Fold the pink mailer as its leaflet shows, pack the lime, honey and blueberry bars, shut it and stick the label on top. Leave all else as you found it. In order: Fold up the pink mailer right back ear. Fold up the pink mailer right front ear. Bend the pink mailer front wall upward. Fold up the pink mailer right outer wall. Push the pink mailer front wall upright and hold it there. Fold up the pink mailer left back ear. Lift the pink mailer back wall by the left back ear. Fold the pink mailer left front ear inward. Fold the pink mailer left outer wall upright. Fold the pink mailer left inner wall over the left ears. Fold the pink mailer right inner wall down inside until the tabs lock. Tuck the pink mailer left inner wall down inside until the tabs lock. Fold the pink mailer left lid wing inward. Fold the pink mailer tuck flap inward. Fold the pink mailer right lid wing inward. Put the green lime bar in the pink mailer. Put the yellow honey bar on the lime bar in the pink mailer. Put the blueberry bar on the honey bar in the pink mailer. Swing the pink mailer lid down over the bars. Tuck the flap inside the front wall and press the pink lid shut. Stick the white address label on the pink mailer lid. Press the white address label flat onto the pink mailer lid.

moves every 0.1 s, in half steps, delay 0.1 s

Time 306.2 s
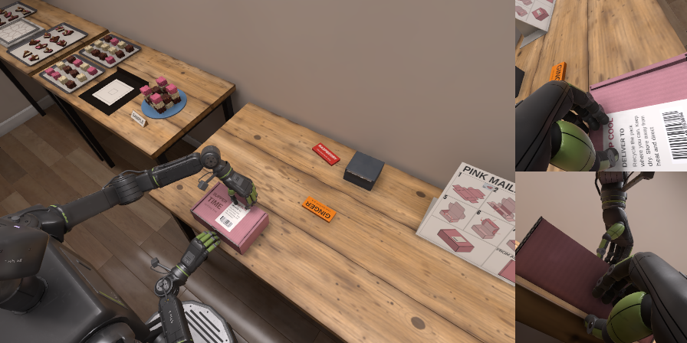C553 R436754365552555565535416542022t516529624i522566625m504566625r488567622l473568610e436734255 L466736390495599490406499535030t514476625i521431625m504430625r487430622l472428610e376695384

R509476504t501507499 L496522500t501500499
R507484503t498496501 L491526496499500502500
Rt497493501i499500500m499500500 L483526485m499497502
L476526477t501499500m499496502
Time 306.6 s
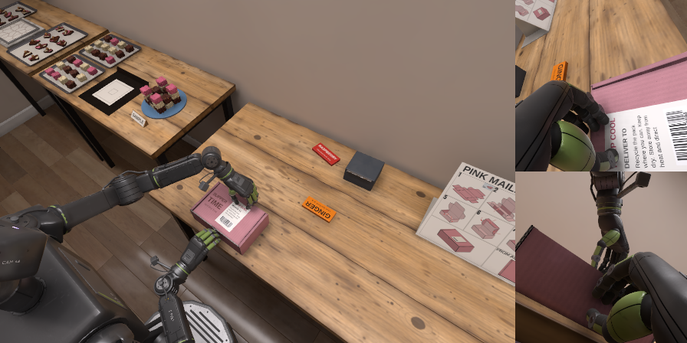C553 R437750365552554566535416541014t517535623i521565625m504564625r488567622l473568610e437734255 L466737391496600491406500535030t514477624i521431625m504433624r487430622l472428610e376695384

Rt499496501m499503501 L472526471
Ri500502501 L471526468m500496503
Rm500504501 L471526468t502501501
Ri500503501m500505501 L471526468m501496504
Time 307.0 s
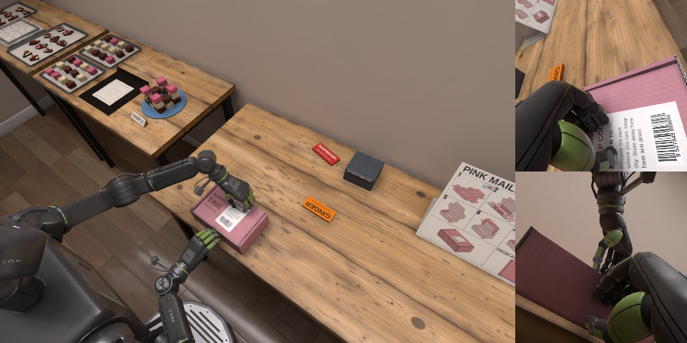C553 R437749365552554566535416541020t515528625i521564625m504563625r488567622l473568610e437734255 L463737387498600491406501535028t514474624i521431625m503432623r487430622l472428610e371699384

L470526470i501499501m501495504
L471528468
Rm500505502 L473528469t503502500m501494504
Ri500504501 L471528468t503502501
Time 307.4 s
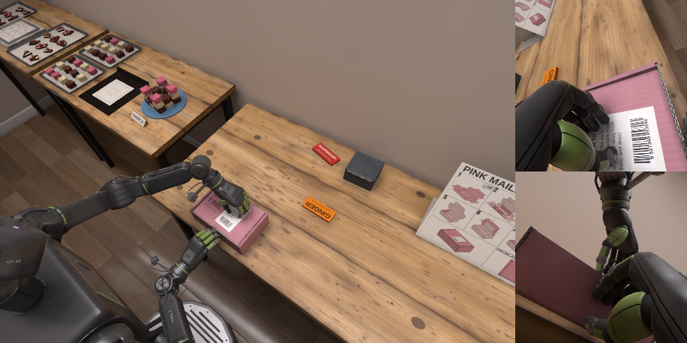C553 R437750365552554566535416541021t515528625i521564625m504564624r488567622l473568610e437734255 L459737381498600492406501535028t514474624i521430626m504432624r487430622l472428610e366702384

Rm500506502 L471528468m501493505
Ri501504501 L471528468t501502500i500500499
L471530468t501502500
R497498492 L475510473m501493504
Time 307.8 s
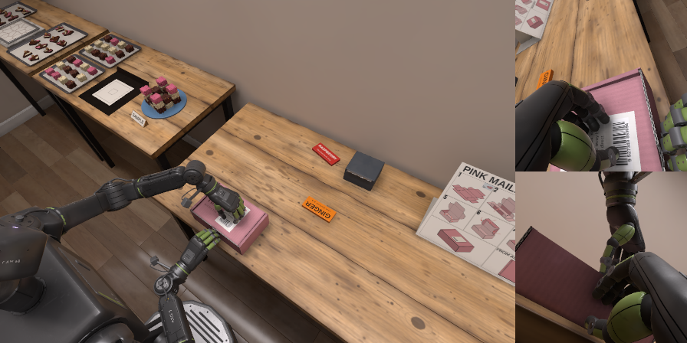C553 R437750365552554566535416541022t515528625i521565625m504565625r488567622l473568610e437734255 L455737376498600492406501534029t516476625i522430626m504432625r487430622l472428610e362704384

R484496474i500504501 L482476482t499500500m501492504
R477498469i500501500 L491462491t498499500
R485498480i500498499m500497499 L497470496m500500499
Rm500496499 Lm499505498
